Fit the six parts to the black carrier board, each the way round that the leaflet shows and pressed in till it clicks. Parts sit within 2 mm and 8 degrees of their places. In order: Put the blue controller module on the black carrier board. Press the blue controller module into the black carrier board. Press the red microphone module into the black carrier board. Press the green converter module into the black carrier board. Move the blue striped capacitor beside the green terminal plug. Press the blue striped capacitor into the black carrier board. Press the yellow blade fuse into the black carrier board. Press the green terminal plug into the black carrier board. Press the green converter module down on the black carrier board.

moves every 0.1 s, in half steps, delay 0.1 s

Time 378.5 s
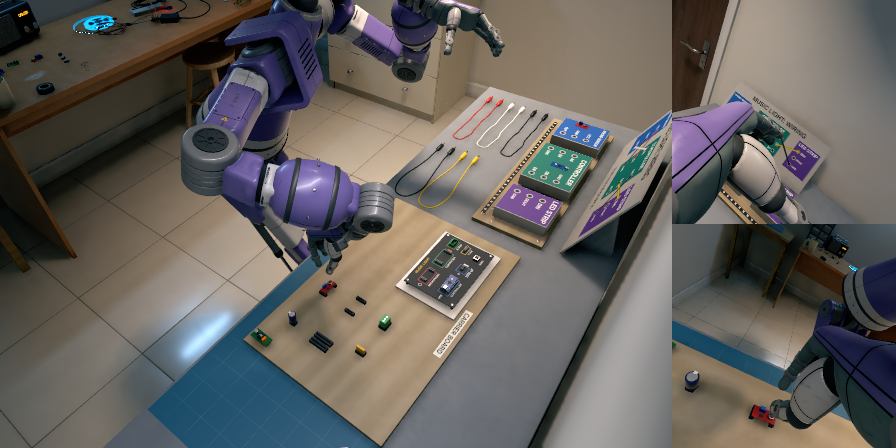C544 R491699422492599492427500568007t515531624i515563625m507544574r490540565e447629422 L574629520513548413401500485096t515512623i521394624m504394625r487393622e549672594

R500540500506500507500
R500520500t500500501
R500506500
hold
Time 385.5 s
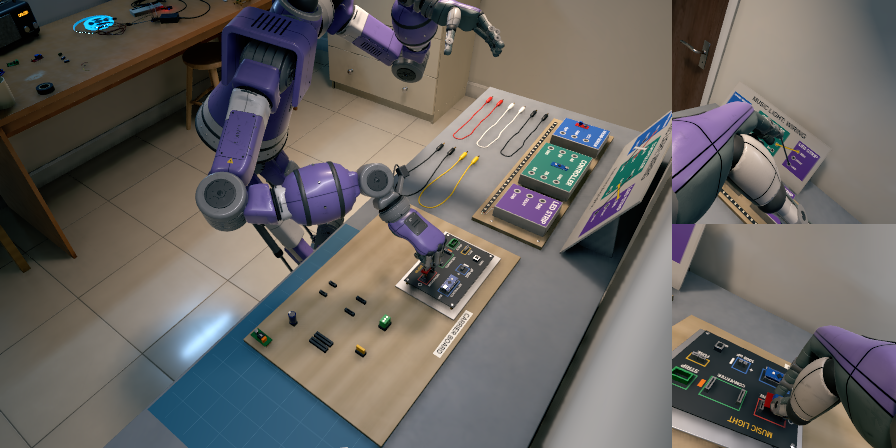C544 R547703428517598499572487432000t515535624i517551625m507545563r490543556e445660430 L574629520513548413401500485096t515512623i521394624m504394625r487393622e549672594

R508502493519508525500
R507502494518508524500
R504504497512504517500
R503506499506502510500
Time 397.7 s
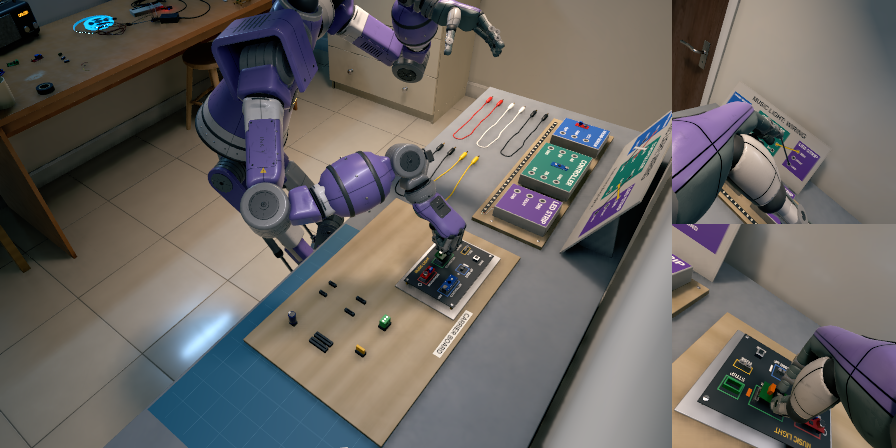C544 R555704440502600500575498433000t516536624i516558626m506545562r490543556e465668432 L574629520513548413401500485096t515512623i521394624m504394625r487393622e549672594

R500510500
R499514502
R498516504
R496520503
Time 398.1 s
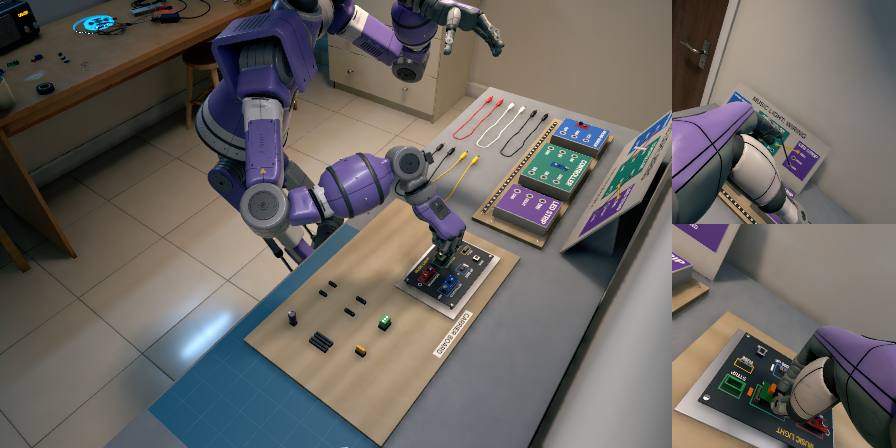C544 R555705440503600499574497433000t515536624i516558626m506545562r490543556e464668433 L574629521513548413401500485096t515512623i521394624m504394625r487393622e549672594

R496524503
R496528505
R496532505
R496536505
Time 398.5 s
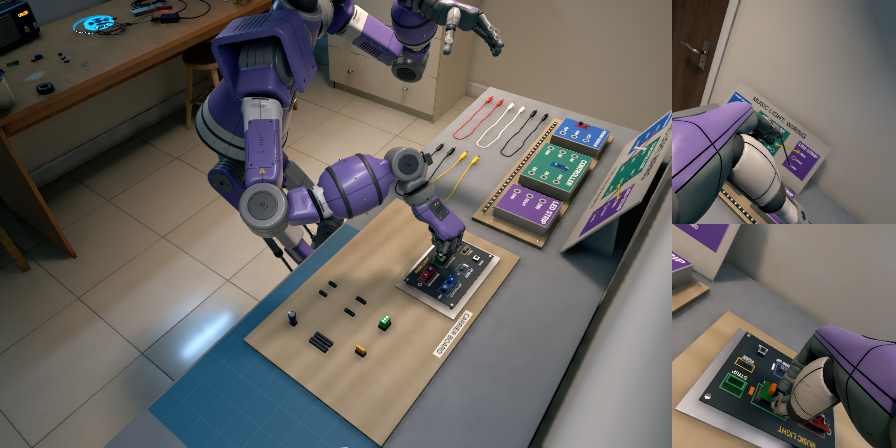C544 R555706440504600499574496433000t515537624i516559626m506545562r490543556e464669433 L574629521513548413401500485096t515512623i521394624m504394625r487393622e549672594

R494536504
R493536506
hold
R496534505
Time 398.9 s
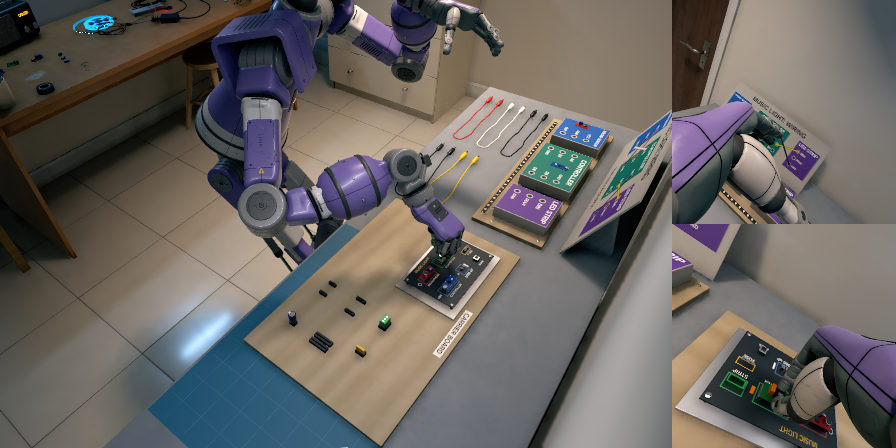C544 R555706440505600498574495433000t515537624i516558625m506545562r490543556e463669433 L574629521513548413401500485096t515512623i521394624m504394625r487393622e549672594

R496528503
R497522501
R499516502
R500510500502500505500
R500504500
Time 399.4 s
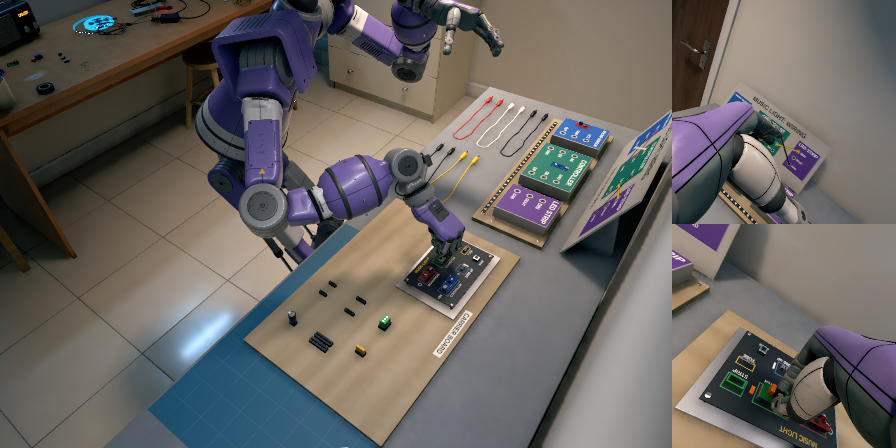C544 R555706440504600499574497433000t515536624i516558625m506545562r490543556e464669433 L574629521513548413401500485096t515512623i521394624m504394625r487393622e549672594

R500500500
hold
hold
Rt500508498i501492498
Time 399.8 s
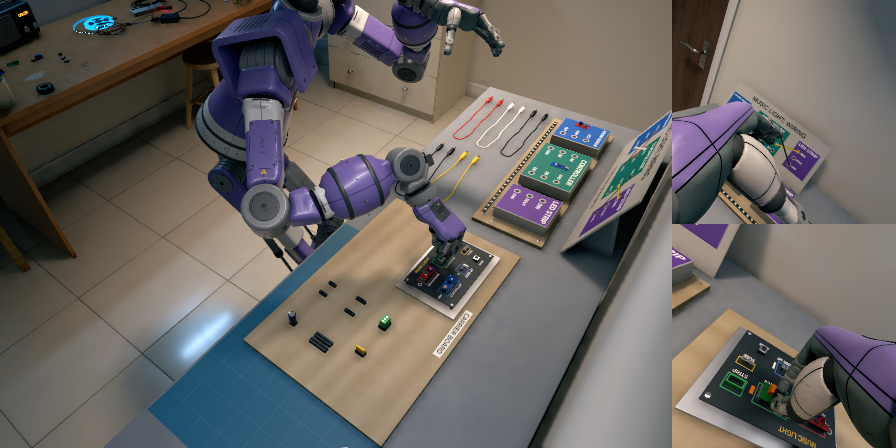C544 R555706440502600499575498433001t515536624i516558626m506545562r490543556e464669433 L574629520513548413401500485096t515512623i521394624m504394625r487393622e549672594

Rt500503499i500497499
R500500500t500499500i500501500
Rt500499500
Rt501498500i500502500
Rt500498500i499502500
Rt500494500i499506500m500500502r500499502
Rt500494500i499506500r500499505
Rm500499507r500499505
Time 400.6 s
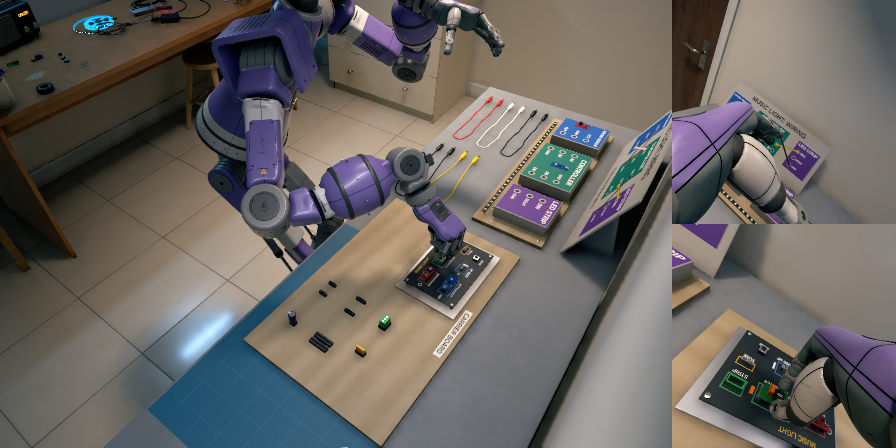C544 R555706440502600499575498433008t515531624i515563626m506545563r490543557e464669433 L574629520513548413401500485096t515512623i521394624m504394625r487393622e549672594

Rm500499504r500499505
Rm500499507r500499505
Rm500500505r500499504
R500498500m500500505r500499504
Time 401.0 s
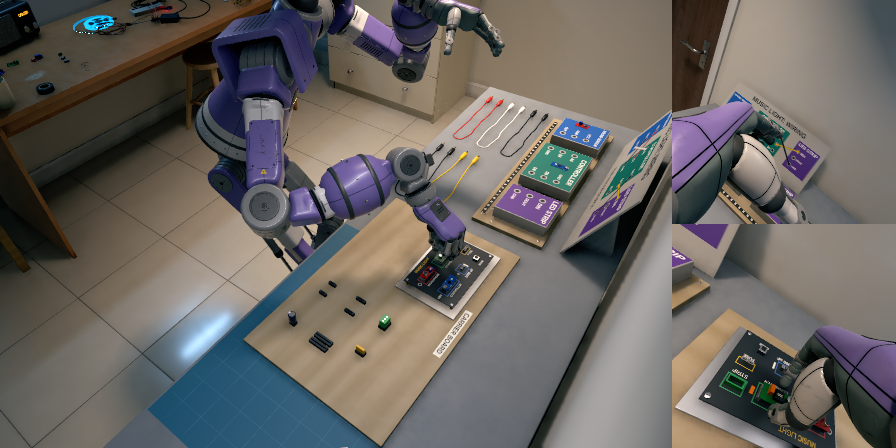C544 R555706440502600499575498433013t515528624i515567626m507543570r490541563e464669433 L574629520513548413401500485096t515512623i521394624m504394625r487393622e549672594

R498484499r500499502
R491472496498500499500m500500502
R464476483495500497500e460458477
R438488471490498493500
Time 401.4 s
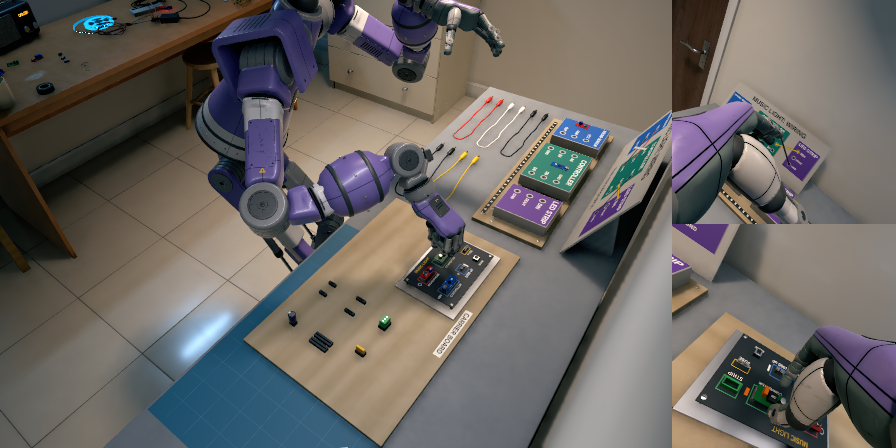C544 R554702439502600499574497433013t515528624i515567626m507543574r490540566e464668432 L574629521513548413401500485096t515512623i521394624m504394625r487393622e549672594

R439494474488498492500e429424469
R456500481491498496500e454434476
R466500484491500496500e465436481
R467500485491500496500e470434484
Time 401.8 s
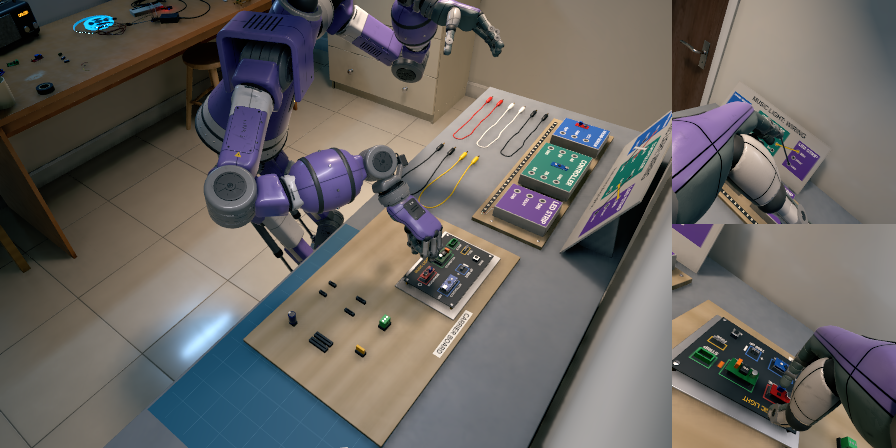C544 R543701433507599491575489435013t515527624i515567626m507543574r490540566e451653426 L574629520513548413401500485096t515512623i521394624m504394625r487393622e549672594

R464500483491500496500e476430486
R464502487494498495500e474446494
R468500489494498495500e463478504
R467502487493498497500e449522520
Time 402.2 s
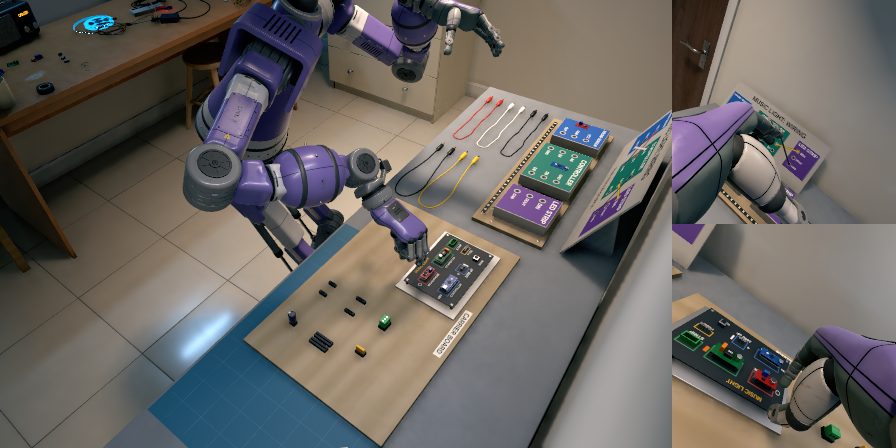C544 R536701430511598485575482437013t515527624i515567626m507543574r490540566e445640423 L574629520513548413401500485096t515512623i521394624m504394625r487393622e549672594

R462502482491500496500
R462502482491500496500
R461502484491500496500
R449502476493498497500
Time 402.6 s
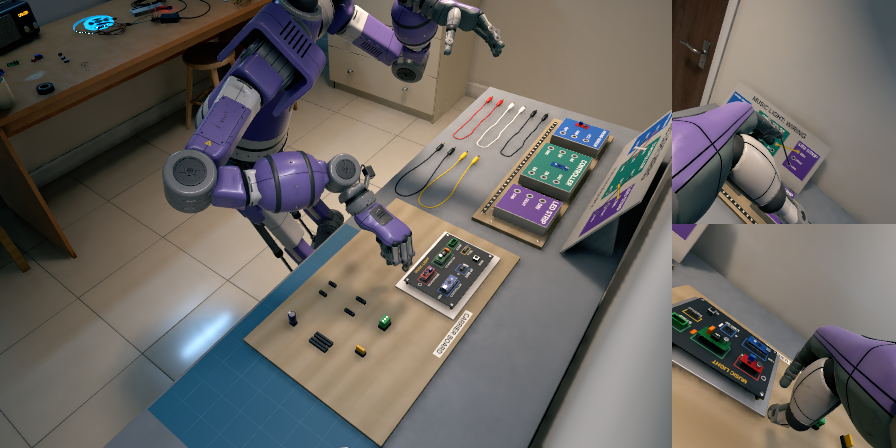C544 R528701427515597479575475438013t515527624i515567626m507543574r490540566e432646429 L574629520513548413401500485096t515512623i521394624m504394625r487393622e549672594

R426502465493498497500
R406500456e395496579
R399500452501498503500e406462569
R400500449509498509500e425446556
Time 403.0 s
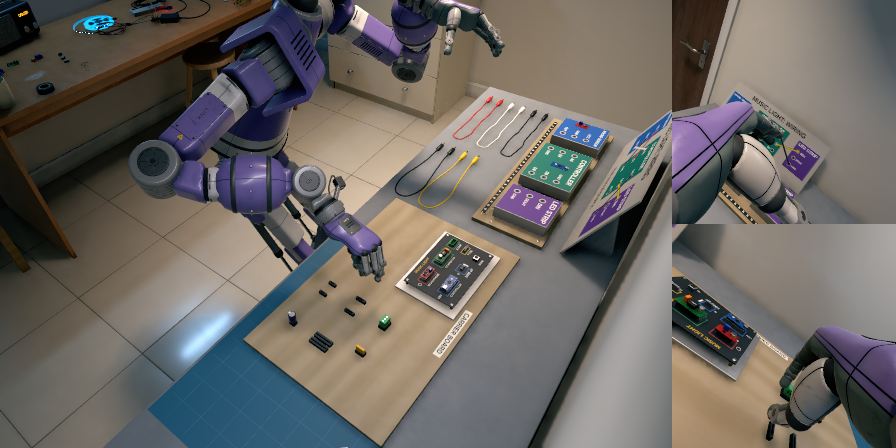C544 R512701419516596476575472440013t515527624i515567626m507543574r490540566e413650443 L574629520513548413401500485096t515512623i521394624m504394625r487393622e549672594

R403500448516498514500e444444544
R405500449521498516500e461446532 Le498498504
R407500449524498516500e475446521
R415500456522498515500e484460515
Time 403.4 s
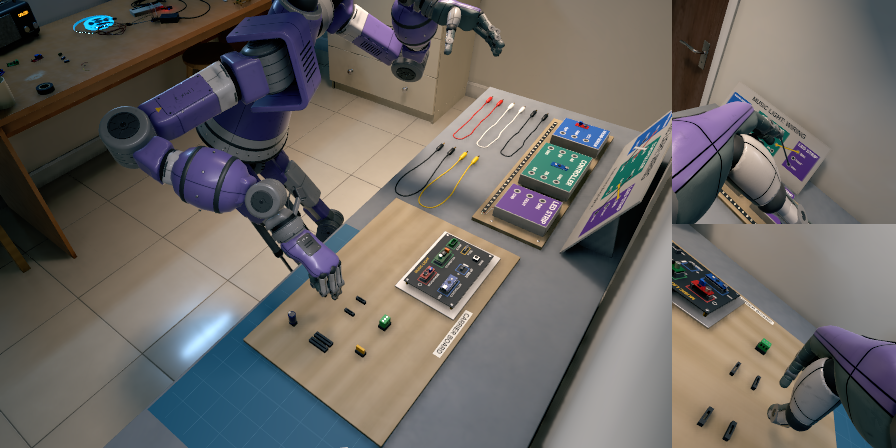C544 R490701408507599489578488439013t515527624i515567626m507543574r490540566e400638453 L574629520513548413401500485096t515512623i521394624m504394625r487393622e549672595

R427500462517498510500e489484515
R445506472512498508500e490512517
R467518485e495534515
R486522493e497532512
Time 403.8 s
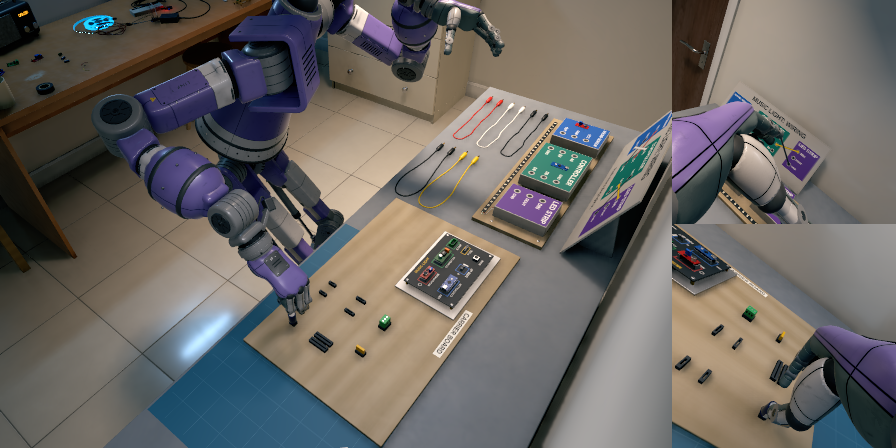C544 R476702401500600499579499439013t515527624i515567626m507543574r490540566e397633456 L574629520513548413401500485096t515512623i521394624m504394625r487393622e549672595

Re501514503
hold
hold
hold
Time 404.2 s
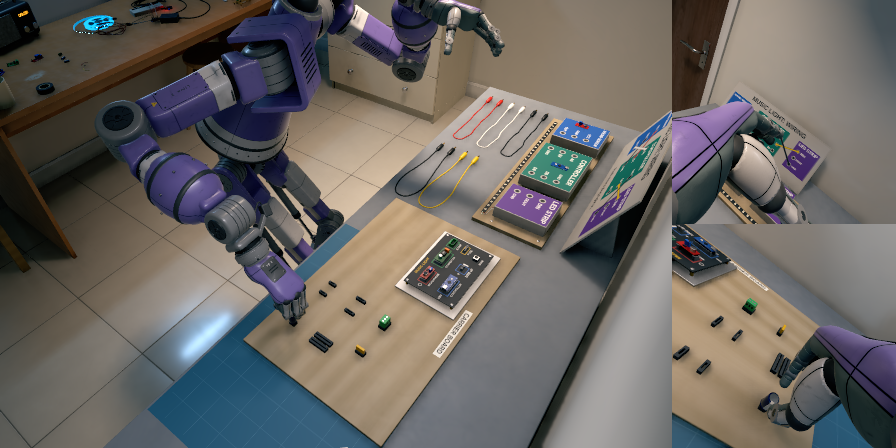C544 R475704401500600500580500439013t515527624i515567626m507543574r490540566e397637457 L574629520513548413401500485096t515512623i521394624m504394625r487393622e549672594

R501506503e502512501
R501514503502502501500e503522504
R501520503e501528507
R500520500500502500500e503530508
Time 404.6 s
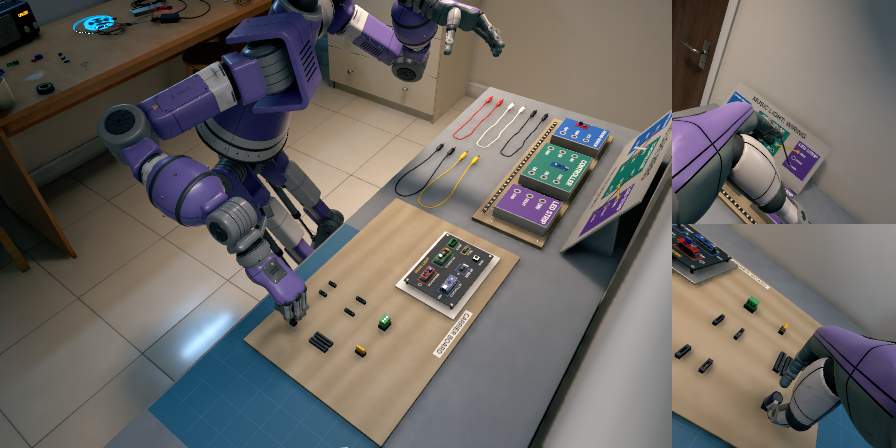C544 R475706401499600500579501439013t515527624i515567626m507543574r490540566e397640458 L574629521513548413401500485096t515512623i521394624m504394625r487393622e549672595

R500516500e502520505
R500514500e502510501
Re501500498
R500502500
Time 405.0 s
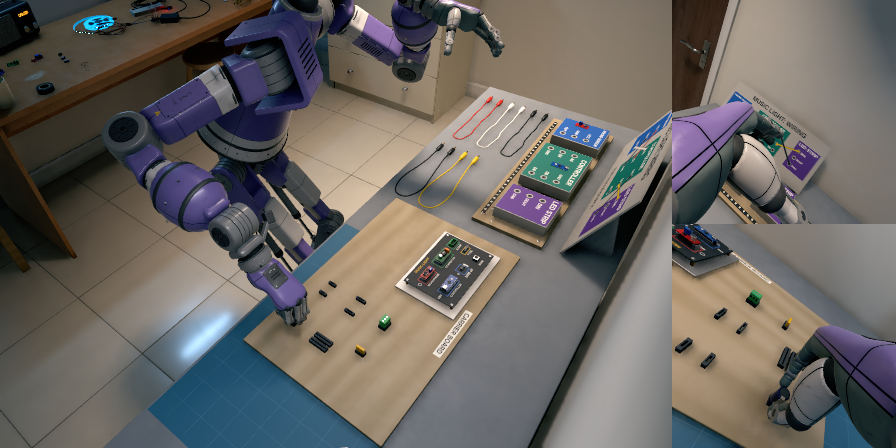C544 R475710401500600500579500438013t515527624i515567626m507543574r490540566e398644459 L574629521513548413401499485096t515512623i521394624m504394625r487393622e549672594

hold
hold
Rt500503500i501495500
Rt500505500i501493500
Ri501493500
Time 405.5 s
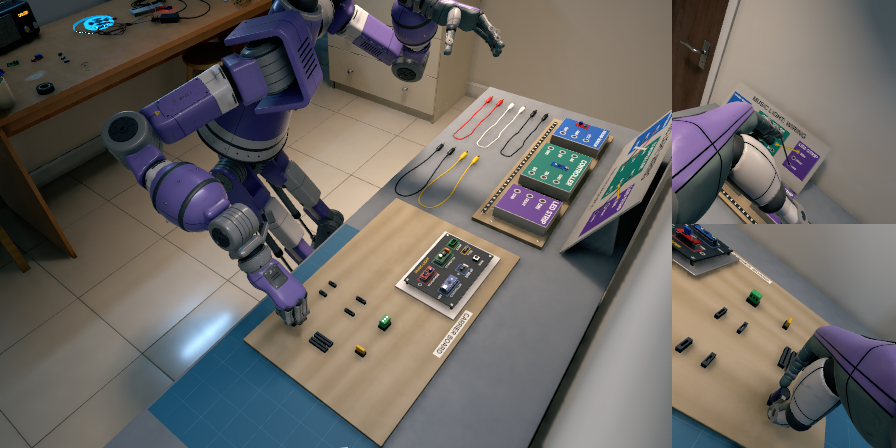C544 R475710401500600500579500438012t515528624i515566626m507543574r490540566e398644459 L574629520513548413401500485096t515512623i521394624m504394625r487393622e549672595

Rt500505500i501493500
Rt500504500i501493500
Rt500506498i501492497
Rt502520492i504478490m500500497r500500498
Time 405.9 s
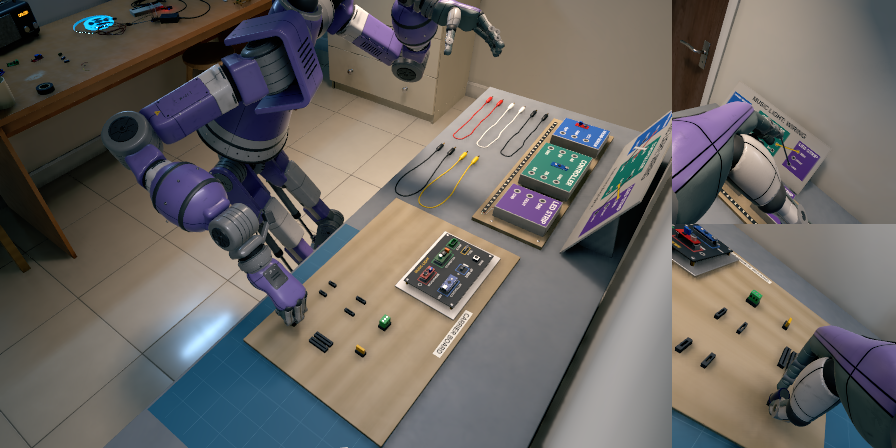C544 R475710401500600500579500438005t515532625i516560627m507544574r490540566e398644459 L574629520513548413401500485096t515512623i521394624m504394625r487393622e549672595

Rt504533484i507467481r500500497
R500498500t505536482i506465480m500500497
R502484501m500500497r500500497e499510506
R504470502500502500500i506465480m500500497r500500497e499522513
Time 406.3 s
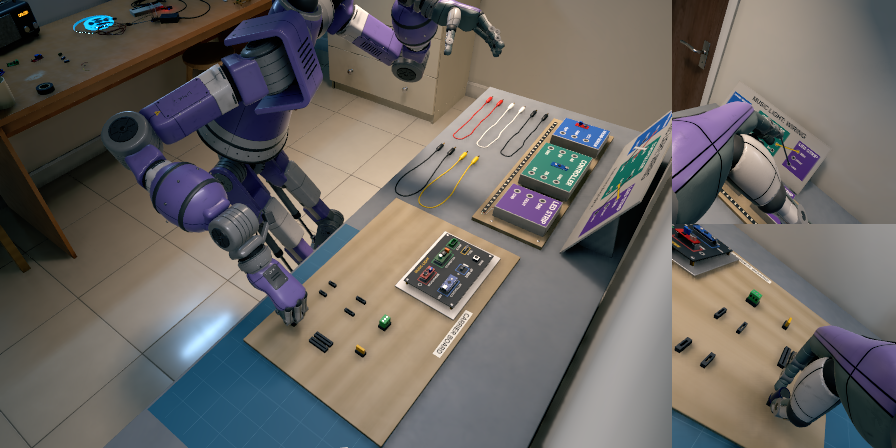C544 R475710401500600500579500438001t514534624i517558625m507544571r490540563e398644459 L574629520513548413401500485096t515512623i521394624m504394625r487393622e549672595

R522464510499512497500m500500497e503524508
R547466518495524496500t508534483m500500497r500500497e512532499
R571476527489536490500e525558498
R590490534485546484500m500500497r500501497
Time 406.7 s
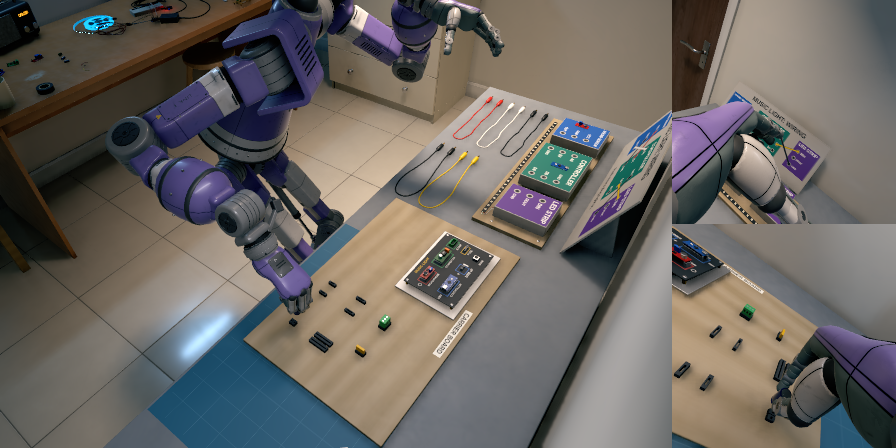C544 R480703403501600499573498431001t513535624i516558625m507544568r490540560e398649460 L574629520513548413401500485096t515512623i521394624m504394625r487393622e549672594

R600494536483550479500
R602492537482552476500m500500497r500501498
R600492536487552476500
R601492534492552479500
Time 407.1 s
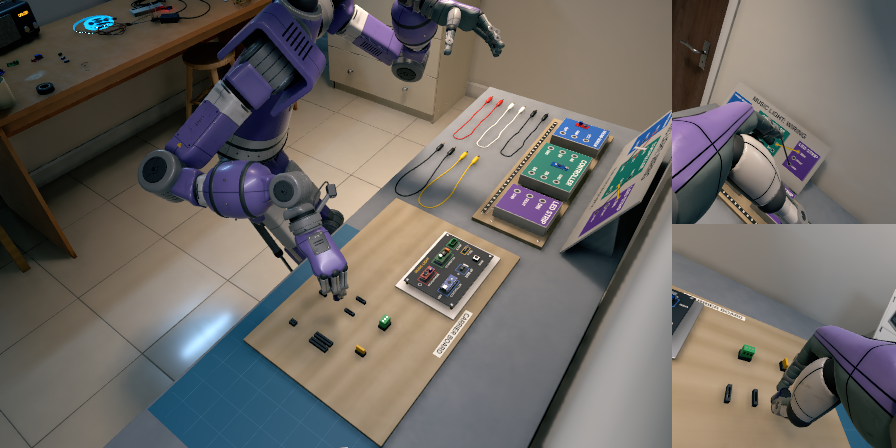C544 R501701410512598485543481412001t514535624i516558625m507544565r490541557e411670459 L574629520513548413401500485096t515512623i521394624m504394625r487393622e549672595

R601492534499550484500m500501499r500501499
R601492534506548487500
R606494534512550493500
R603492531515548496500e694550529
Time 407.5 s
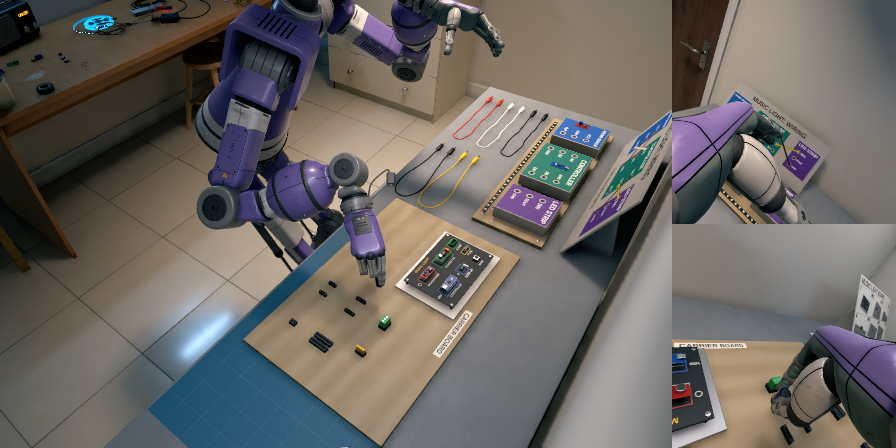C544 R522699417518596478505476403002t514535624i516558625m507545563r490542556e441686454 L574629520513548413401500485096t515512623i521394624m504394625r487393622e549672595

R586490525515540501500e683554590
R563494521516528503500e653538612
R552496520514524504500t508534482r500501500e631512601
R552496516511526505500e615490580
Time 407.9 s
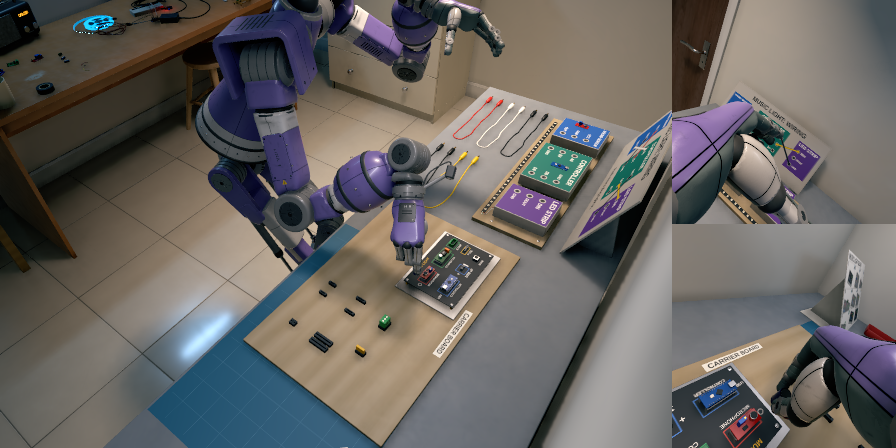C544 R540698423512598484475488404002t514535624i516558625m507545563r490542556e479696468 L574629520513548413401500485096t515512623i521394624m504394625r487393622e549672594

R568496519516534508500e635462579
R586496525519542511500e647432573
R588496528515540511500e628418556
R577498525509536509500e595422533
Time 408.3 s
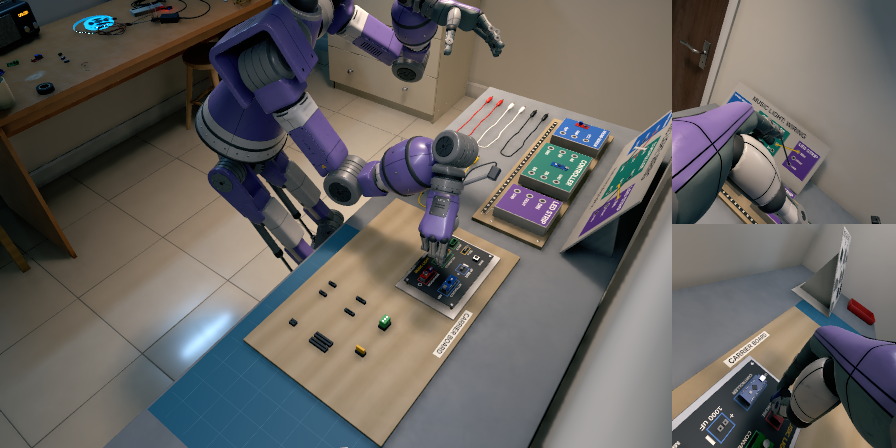C544 R554697428504600494453497412002t515535623i516558625m507545563r490543556e508688485 L574629520513548413401500485096t515512623i521394624m504394625r487393622e549672594

R544512514505522504500e548456511
R519524507502510501500e510490498
R502520501
R500508500
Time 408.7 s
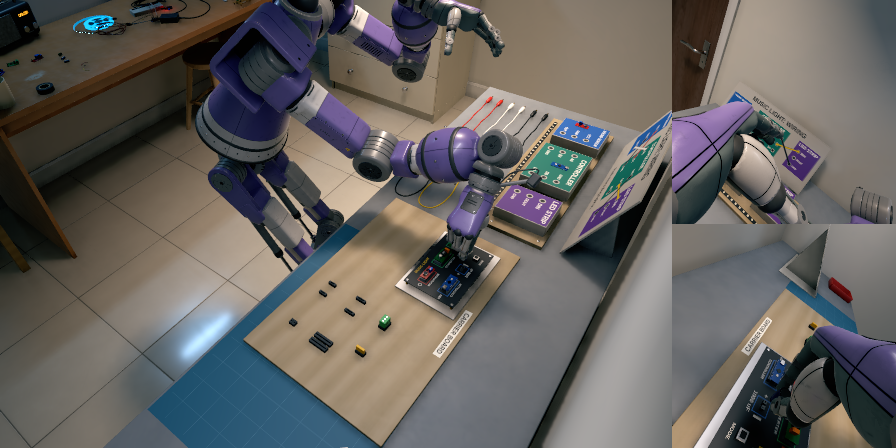C544 R565699432499600499438498422002t515535623i516558625m507545563r490543556e520678489 L574629520513548413401500485096t515512623i521394624m504394625r487393622e549672594

hold
hold
R500502496499500497500
R501504494498502495500t508534483e493506492
